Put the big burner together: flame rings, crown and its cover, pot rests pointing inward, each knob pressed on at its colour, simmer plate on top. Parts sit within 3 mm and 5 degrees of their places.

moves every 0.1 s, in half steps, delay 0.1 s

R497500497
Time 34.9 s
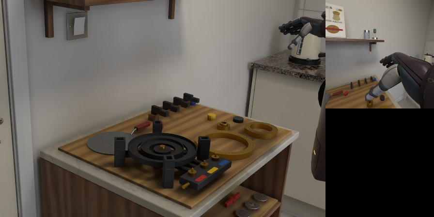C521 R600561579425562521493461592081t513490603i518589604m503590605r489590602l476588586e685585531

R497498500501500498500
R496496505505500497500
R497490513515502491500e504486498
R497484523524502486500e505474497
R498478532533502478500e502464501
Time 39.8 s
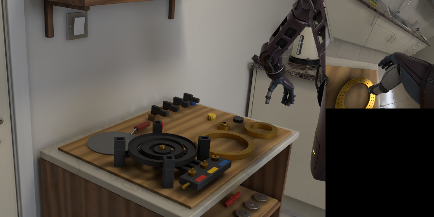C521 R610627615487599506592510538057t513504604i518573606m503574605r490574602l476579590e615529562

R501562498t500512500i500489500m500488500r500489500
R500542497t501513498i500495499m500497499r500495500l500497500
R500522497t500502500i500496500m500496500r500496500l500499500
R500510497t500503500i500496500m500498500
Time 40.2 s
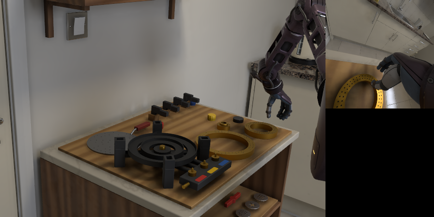C521 R610639616487599506592510538031t513519604i518562605m503563605r490563602l477564592e613538568

Rt501520494i500486497m500492498
Rt499500500i500499500m500499500
Rt500495501i500504500
hold
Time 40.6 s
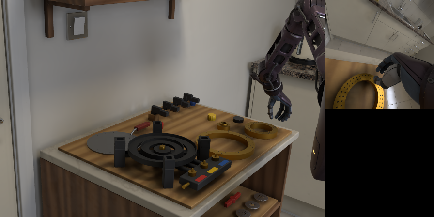C521 R610640615487599506592510538018t513526603i518555605m503559604r490561602l477563592e612539568

Rt500495501
R498510496
R495530496
R495544496t500505500i500496500m500495500r500495500l500495500
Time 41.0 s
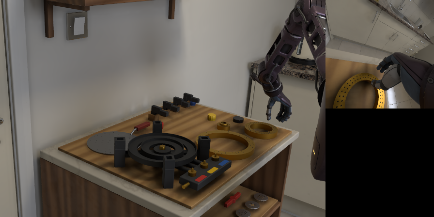C521 R610640615487599506592510538030t513518604i518561605m503561605r490561602l477563592e612540568

R497546497
R498532496t500505500m500495500r500495500
R500516497t500504500i500496500m500495500r500495500l500495500
Rt500504500m500495500r500495500l500495500
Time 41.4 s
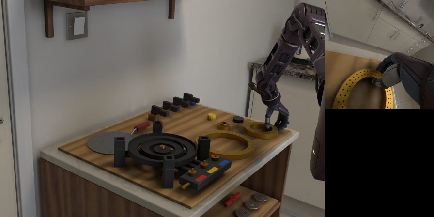C521 R609649615487599506592510538020t513523604i518557605m503555605r490556602l477558592e611546571

Rt500501500i500496500m500495500r500495500l500495500
Rt500499500i500496501m500500499r500494500l500495500
Ri500496500m500501499r500494500l500495500
Ri500495500r500494500l500495500
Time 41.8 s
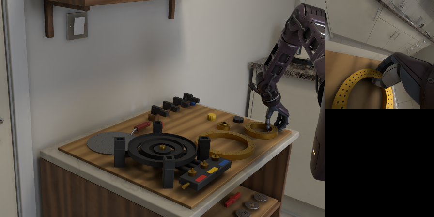C521 R609649615487599506592510538017t513523605i518553605m503553606r490550602l477552592e611547572

Rt500503499i500498499m500500501r500499499l500498500
Rt501513496i500495498m500497499r500499499l500499500
R500498497t502523492i499491496m500494498
R500488497499500504500t503527490i499487495m500493497r501496498
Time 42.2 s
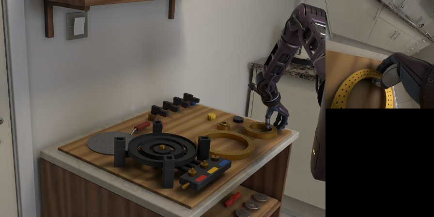C521 R609649615487599506592510538016t513523604i518550605m503553605r489548602l477548592e611547572

R501474498497500510500m500495498
R501452498495500516500t503524491
R503438497496502517500
R501426498497500513500t502525490r500498499
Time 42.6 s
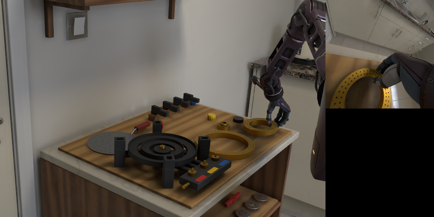C521 R609643615479598503591518538014t513525605i517551605m503551604r490547602l477548592e615543570

R503422497
R500434497
R500454497
R498474499
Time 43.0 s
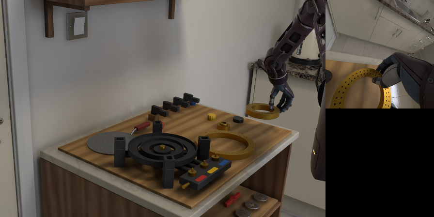C521 R609631615475597503590522538014t513525605i517551605m503551604r490547602l477548592e620533564

hold
hold
hold
Rt501525490
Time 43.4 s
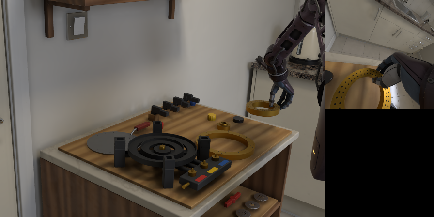C521 R609628615476597502590522538014t513525605i517551605m503551604r490547602l477548592e621531563

R500494497e496498502
R500480497e497484500
R500462497e502468501
R500448497e506456499
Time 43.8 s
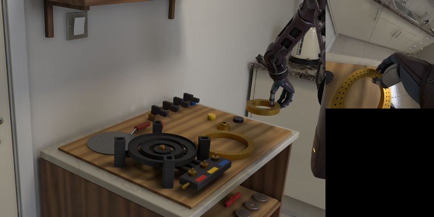C521 R609627615476597502590522538014t513525605i517551605m503551604r489547602l477548592e620530563

R501440496e507450498
R500442497e507452498
R500450497e504456501
R498456499e503460503
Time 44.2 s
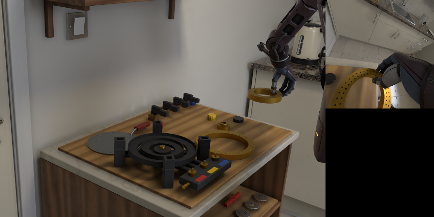C521 R609615615476597503590522538014t513525605i517551605m503551604r489547602l477548592e621520562

R500464497e502466507
R500480497500500503500e501480508
Re501496506
hold
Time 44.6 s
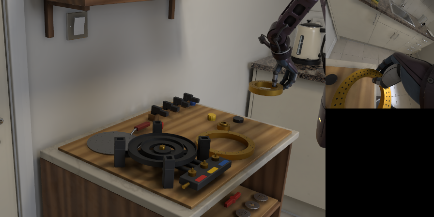C521 R609610615475597503590522538014t513525605i517551605m503551604r489547602l477548592e620512563

hold
Rt500525489r500498500
hold
B500500502
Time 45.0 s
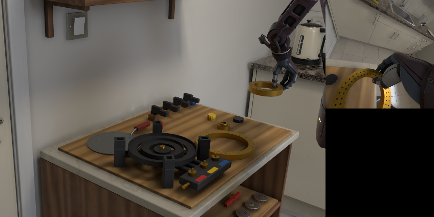C521 R609610615475597503590522538014t512525604i517551605m503552604r489548602l477548592e620512563

Rr501496499 B500498509
B499496520
B499493532
B499491543
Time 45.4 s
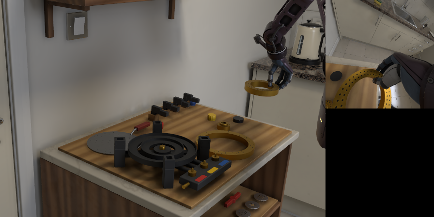C521 R603610616475597502588522541014t512525604i517551605m503552604r489548603l477548592e617512564

B500489552
B499487561
B499486567
B499485573
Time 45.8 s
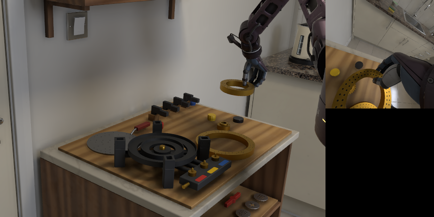C521 R583610616475597498582522553014t512525604i517551605m503552604r490548603l477548592e602513567

Rt502525490r500495498 B499484576
B499484577
B499484577
B499485575
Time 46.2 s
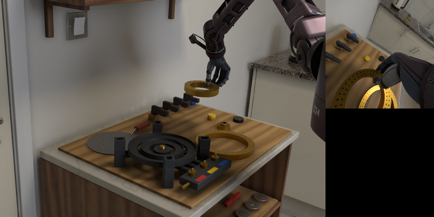C521 R545610609476597492565522572014t512525604i517551605m503552604r489548602l477548592e580512566

B499485572
B500486567
B500487561
B499489552
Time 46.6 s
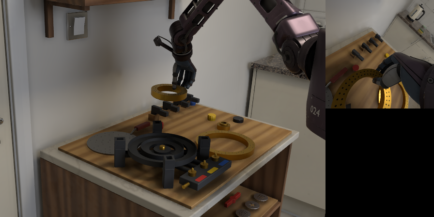C521 R516610595479597487548522585014t512525604i517551605m503552604r489547602l477548592e558512561

B499491543
B499493533
B499496521
B500498510
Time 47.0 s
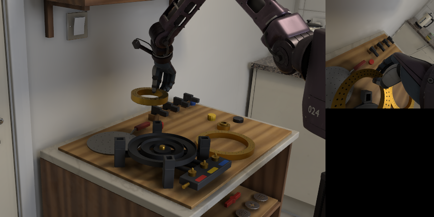C521 R501610585480597484538522590014t512525604i517551605m503552604r489547602l477548592e546512555

hold
hold
R505506481499492502500
R508516461499484502500
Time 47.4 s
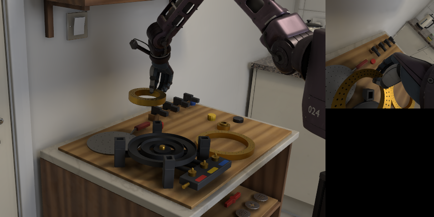C521 R500610584480597484536522590014t512525604i517551605m503552604r489547602l477548592e545512555

R513526436500474500500
R515532420500468500500
R518542407498462499500e472504475
R521550404497460500500e478520498
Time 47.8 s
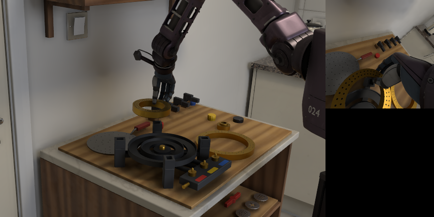C521 R502615573483597482522522595014t512525604i517551605m503552604r489547602l477548592e541511549

R519556413497460500500e483536517
R515554430499464502500
R510546449499472502500
R507534469497482500500
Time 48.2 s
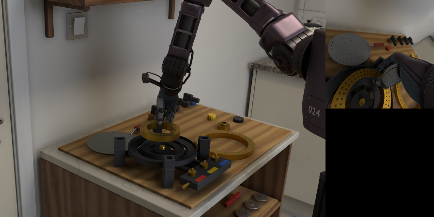C521 R506626556489597478496522597014t512525604i517551605m503552604r489547602l477548592e536517551

R505518484497490500500
R503506493
hold
hold
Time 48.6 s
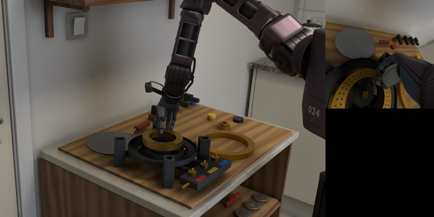C521 R506631552491597476487523597014t512525604i517551605m503552604r489547602l477548592e535522554

hold
R503502500503500497500
R503508500507500495500
R503512500507500495500
R502514501
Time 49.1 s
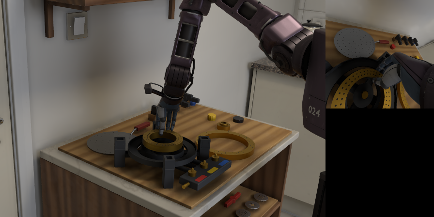C521 R507632552492597478487521597014t512525604i517551605m503552604r489547602l477548592e534523553

R503512500501500498500
R501510498t501520493i500490497m501497499r501497499
R501506498t500507498i500497499m500499500r500499500
R501500498500500500500t500499500i500501500m500501500r500501500l500501500
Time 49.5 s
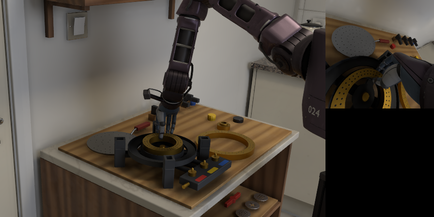C521 R507635552494598480488519597014t512525604i517551605m503552604r489547602l477548592e533526554

Rt500497500i500504500m499503500r500503500l500504500
Rt500496499i500505500m500505500r500505500l500506500
hold
R501500498t500498500m500504500
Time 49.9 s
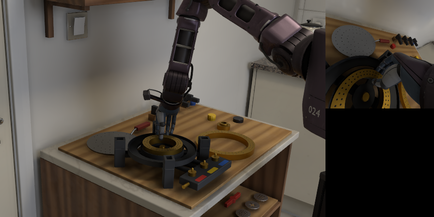C521 R507635552494598481488518597019t512522605i517553605m503553604r489549603l477550592e533527554

hold
Ri500501500m500500501r500506500l500506500
Rt500501500m500500501
Rt500502500i500501500
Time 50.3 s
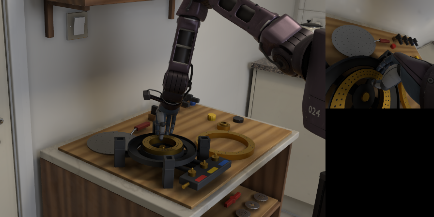C521 R507635552494598480488519597025t512519604i517556605m503557604r489554603l477555592e533527554

Ri500501500
Rr501500499
hold
R501488498
R501470498e504468483
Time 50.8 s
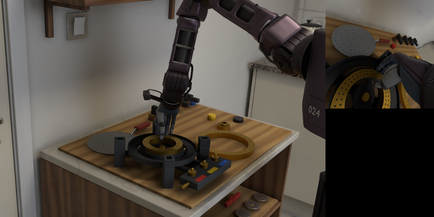C521 R507635552494598480488519597024t512521604i517557605m503557605r490558602l477560592e533527554

R509458505499500504500t500496500i500504500m500504500r500504500l500504500
R523456513499502514500
R545464533498506524500
R571474559497508536500
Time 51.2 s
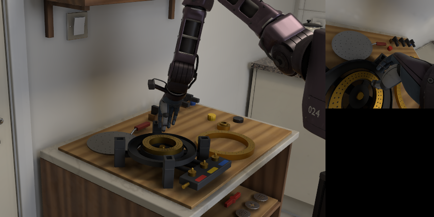C521 R508628554490597480487519597029t512518604i517560605m503560605r490561602l477563592e537520553

R576486558495506535500
R563496543497504523500
R543500532500502513500
R533502529501502508500e572518545
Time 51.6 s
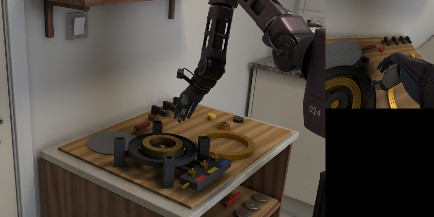C521 R522625565468592478487519597032t512517604i517561605m503561605r490562602l477564592e553518565

R532502528501502508500e609536562
R539504531501502508500e635550562
R559510548e652554547
R576518561500500497500e654548529
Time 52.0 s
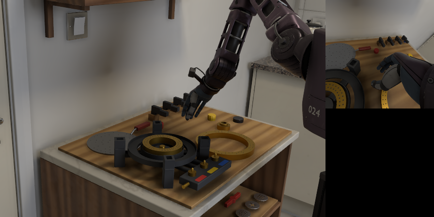C521 R528625572462590479487518598032t512517604i517561605m503561605r490562602l477564592e572524575

R587528570501498483500e599522508
R588534573504494470500e534496496
R577540570507492459500e480488497
R567544564508492455500e443492501
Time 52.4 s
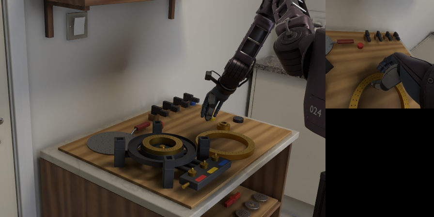C521 R546632587475595479487518597032t512517604i517561605m503561605r490562602l477564592e594529578

R549540547507494459500e431502503
R535532530505496468500
R517520514504496483500
R507508503502498491500
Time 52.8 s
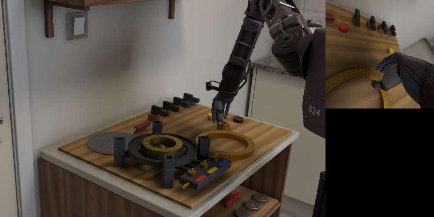C521 R556639596500598482487518598032t512517604i517561605m503561605r490562602l477564592e583529579

R501502498
hold
hold
hold
hold
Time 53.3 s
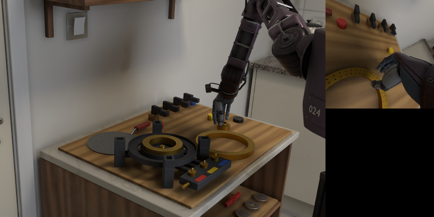C521 R557640596502598483487518598032t512517604i517561605m503561605r490562602l477564592e580529579

hold
R498498496
R497498497
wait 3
R498512496
R499526494
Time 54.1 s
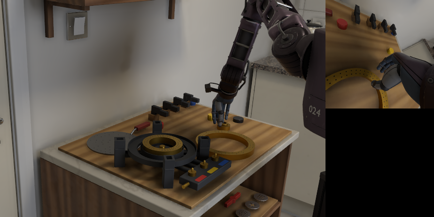C521 R557640597502598483487517598032t512517604i517561605m503561605r490562602l477564592e580529579

R498536496
R500536497t500505500i500496500m500495500r500496500l500496500
R500532497
R500526497t500505500i500496500m500495500r500496500l500495500
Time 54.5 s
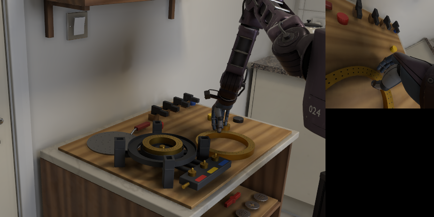C521 R556646596502598482487518598030t512518604i517560605m503560605r490561602l477563592e579535581

Rt500504500i500496500m500495500r500496500l500495500
R500504497t500504500i500496500m500495500r500496500l500495500
Rt500504500i500496500m501500500r500496500l500494500
Rt500499500i500496500r500496500l501494500
